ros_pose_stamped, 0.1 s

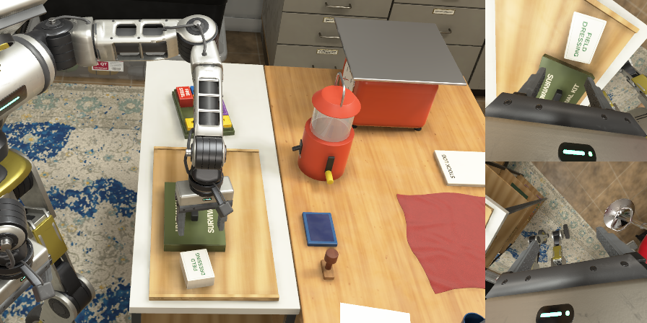R 370 -264 199, 0 0 -100, 0 -100 0, 110. L 467 158 85, 0 0 -100, -72 -70 0, 76. Base. Camera 926 -723 1162, -30 69 -66, 87 48 11
right_pose: {position: {x: 0.3698, y: -0.2635, z: 0.1992}, orientation: {x: 1.000, y: 0.000, z: 0.000, w: 0.001}}
right_gripper: {position: 0.1100}
left_pose: {position: {x: 0.4666, y: 0.1584, z: 0.0847}, orientation: {x: 0.921, y: -0.390, z: -0.001, w: 0.001}}
left_gripper: {position: 0.0758}
base: {forward: 0.0000, left: 0.0000, turn_left: 0.000}

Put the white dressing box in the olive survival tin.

right_pose: {position: {x: 0.3697, y: -0.2636, z: 0.1992}, orientation: {x: 1.000, y: 0.000, z: 0.000, w: 0.000}}
left_pose: {position: {x: 0.4869, y: 0.1160, z: 0.0847}, orientation: {x: 0.921, y: -0.391, z: 0.001, w: 0.001}}
base: {forward: -0.0002, left: -0.0001, turn_left: 0.000}
